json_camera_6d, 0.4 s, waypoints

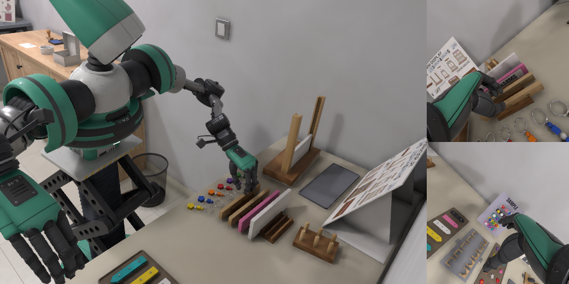R -256 166 508, -6 85 52, 85 32 -42, 96, tips 15 -12 123, 21 106 124, 4 106 125, -13 107 122, -28 104 102. L 95 149 1045, 7 92 39, -73 -22 65, 19, tips 15 -29 124, 23 -64 126, 6 -64 126, -10 -40 66, -22 -39 60. Base. Camera 738, 6 -85 -52
{"right": {"position": [-0.256, 0.166, 0.508], "rotation": [0.527, -0.413, 0.743, 0.848, 0.322, -0.422], "gripper": 0.096, "thumb": [0.015, -0.012, 0.123], "index": [0.021, 0.106, 0.124], "middle": [0.004, 0.106, 0.125], "ring": [-0.013, 0.107, 0.122], "little": [-0.028, 0.104, 0.102]}, "left": {"position": [0.095, 0.149, 1.045], "rotation": [-0.680, 0.336, -0.651, -0.729, -0.220, 0.648], "gripper": 0.019, "thumb": [0.015, -0.029, 0.124], "index": [0.023, -0.064, 0.126], "middle": [0.006, -0.064, 0.126], "ring": [-0.010, -0.040, 0.066], "little": [-0.022, -0.039, 0.060]}, "base": [0.000, 0.000, 0.000]}

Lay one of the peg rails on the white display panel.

{"right": {"position": [-0.256, 0.166, 0.508], "rotation": [0.527, -0.414, 0.743, 0.848, 0.322, -0.422], "gripper": 0.096, "thumb": [0.015, -0.012, 0.123], "index": [0.021, 0.106, 0.124], "middle": [0.004, 0.106, 0.125], "ring": [-0.013, 0.107, 0.122], "little": [-0.028, 0.104, 0.102]}, "left": {"position": [0.091, 0.177, 1.061], "rotation": [-0.680, 0.338, -0.650, -0.728, -0.213, 0.651], "gripper": 0.019, "thumb": [0.015, -0.029, 0.124], "index": [0.023, -0.064, 0.126], "middle": [0.006, -0.064, 0.125], "ring": [-0.010, -0.040, 0.066], "little": [-0.021, -0.039, 0.059]}, "base": [0.000, 0.000, 0.000]}
